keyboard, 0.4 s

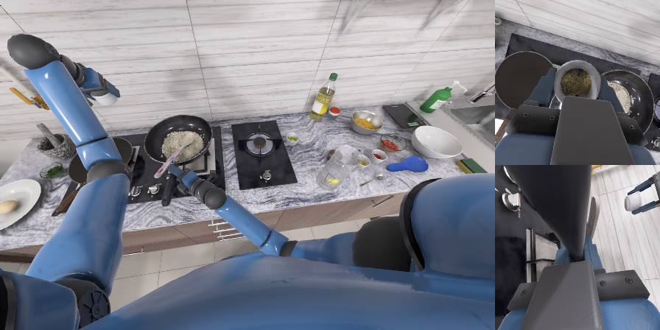R -295 560 348, -83 7 55, -2 -99 11, 24. L -521 356 551, -14 81 56, 97 0 24, 69. Base. Head -10 56. Camera 713, 0 83 56, 100 0 0

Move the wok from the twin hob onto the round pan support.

R> d65 r1 w17 e1 x16 L> x10
